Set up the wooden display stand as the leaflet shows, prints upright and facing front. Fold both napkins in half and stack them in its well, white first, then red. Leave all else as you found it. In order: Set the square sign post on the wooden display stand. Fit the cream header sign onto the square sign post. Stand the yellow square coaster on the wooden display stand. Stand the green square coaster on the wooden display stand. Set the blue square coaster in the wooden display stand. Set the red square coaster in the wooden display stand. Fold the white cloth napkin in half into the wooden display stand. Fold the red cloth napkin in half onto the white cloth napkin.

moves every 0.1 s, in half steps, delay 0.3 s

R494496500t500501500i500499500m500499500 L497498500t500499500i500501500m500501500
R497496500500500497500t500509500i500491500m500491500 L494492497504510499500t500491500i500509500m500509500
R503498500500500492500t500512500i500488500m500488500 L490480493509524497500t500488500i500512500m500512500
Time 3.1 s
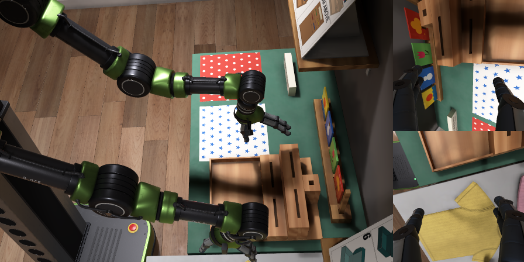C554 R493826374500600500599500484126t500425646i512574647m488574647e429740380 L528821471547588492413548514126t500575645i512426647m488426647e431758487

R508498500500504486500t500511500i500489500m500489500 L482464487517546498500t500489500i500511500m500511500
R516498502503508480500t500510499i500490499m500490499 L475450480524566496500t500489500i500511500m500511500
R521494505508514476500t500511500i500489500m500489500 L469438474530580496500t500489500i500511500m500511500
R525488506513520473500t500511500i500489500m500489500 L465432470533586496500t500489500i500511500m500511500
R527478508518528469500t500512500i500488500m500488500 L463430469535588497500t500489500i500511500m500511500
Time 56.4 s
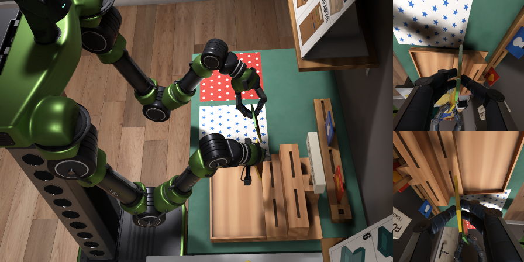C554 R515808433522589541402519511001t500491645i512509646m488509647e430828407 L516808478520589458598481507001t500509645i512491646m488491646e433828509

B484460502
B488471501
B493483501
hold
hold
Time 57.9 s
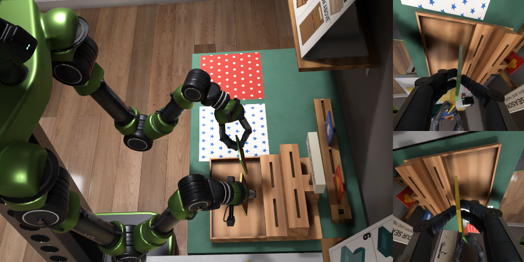C554 R504808410521589541402519510001t500491645i512509646m488509647e419828382 L505808455520589458598482508001t500509645i512491646m488491646e421828485

R545494501503496503500 L545494504499502501500
R586490501506494506500 L583492506496506504500
R616488500507492507500 L614490507494508508500
R636486495508488509500 L636488509491510511500
R640488493510486507500 L641486509490512512500
R628492492510488507500 L629492507490512510500
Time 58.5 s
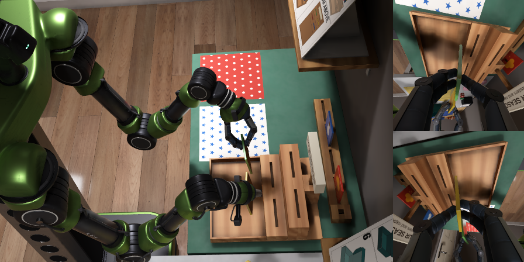C554 R513808410518588543402516508001t500491645i512509646m488509647e429824382 L513808455518589457598483506001t500509645i512491646m488491646e430824485

R609500493508490506500 L612498507490510507500
R581508495507492504500 L582508505493508504500
R557514496 L556514504
R533518499 L532516502497502500500
R516516499503500500500 L516516502
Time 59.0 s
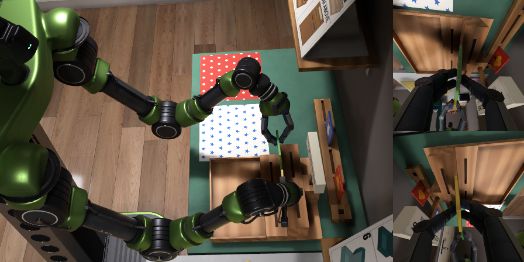C554 R539807409508586550400509500001t500491645i512509646m488509647e448811380 L539807456507587451600492499001t500509645i512491646m488491646e450811487

R506514500 L504512502499500499500
R500510500500500500500 L500510500
hold
hold
hold
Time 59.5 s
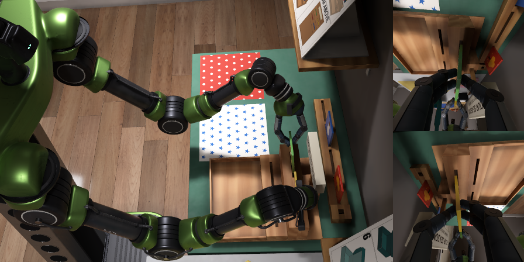C554 R545810408507585552400508499001t500491645i512509646m488509647e450810379 L545810456505586449600492497001t500509645i512491646m488491646e452810488

hold
R499502496 L496504498
R499506493501500499500 L496510498
R497514491 L496516498
R497516494 L497518500
R496514493 L497514506
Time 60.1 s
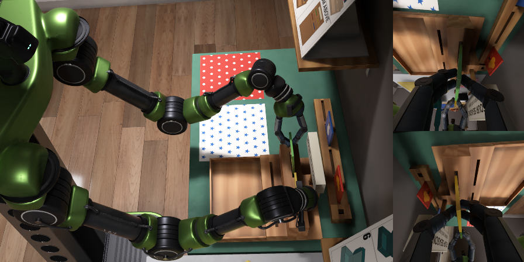C554 R545811408507586551400508499001t500491645i512509646m488509647e450810379 L546811456506586449600492497001t500509645i512491646m488491646e451810487

R497510491 L497510508
R497510491t500512495i500487494 L497512508
R499514496 L498514504
R501516504494506494500 L502516496506494494500
R505516511489512491500 L504516490510488490500
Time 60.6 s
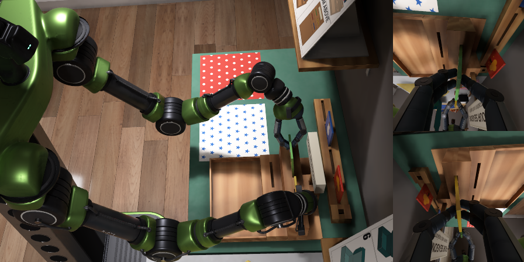C554 R545815407507585552400509499001t500491645i512509646m488509647e448811378 L545815457506586449600492497001t500509645i512491646m488491646e450812488

R507514516486516488500 L506514486513484488500
R505510514486516488500 L505510487513484488500
L502506490
hold
hold
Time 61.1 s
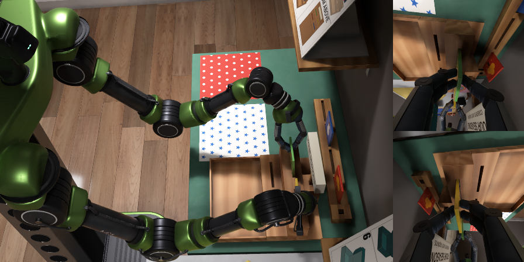C554 R546818408514588546401513504001t500490646i512509646m488508647e445814381 L547818456512588454599487503001t500510645i512491646m488491646e446814485

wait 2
Rt500507497i500494497m500494497 Lt500493497i500505498m500506497
Rt500501500i500499500m500499500 Lt500499500i500501500m500500501
Rt500499500i500502500m500502500 Lt500502500i500498500m500498500
Rt500497500i500503500m500503500 Lt500503500i500497500m500497500
Rt500496500i500504500m500504500 Lt500503500i500496500m500496500
Rt500494499i500506500m500506500 Lt500505500i500495500m500495500
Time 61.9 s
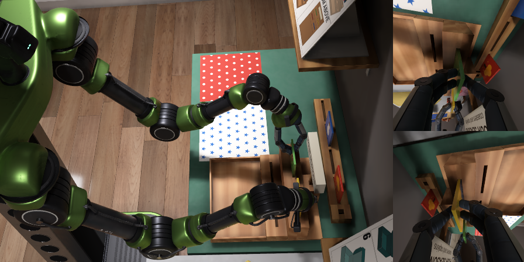C554 R547819409517588543402516507004t500488646i512510646m488509647e444814382 L547819455516589457599484506004t500512646i512490646m488490647e445815484

Rt500496499i500504500
hold
R499500501
Ri500501501 Lm500499500
R497488500 L499488501
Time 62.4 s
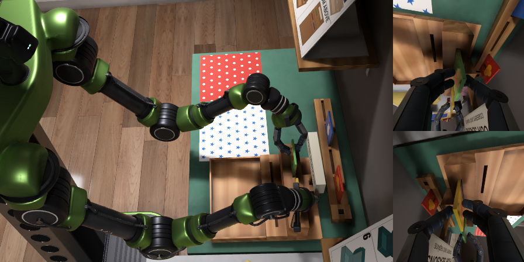C554 R547819409517588543402516507016t500483645i512515646m488516647e444814382 L547819455516589457599484506015t500517646i512485646m488485647e445815484

R497470500 L497470500
R492450500 L493450501
R483438500 L483438500
R456444500500502497500 L458444499501498499500
R416464502 L418464498502498496500
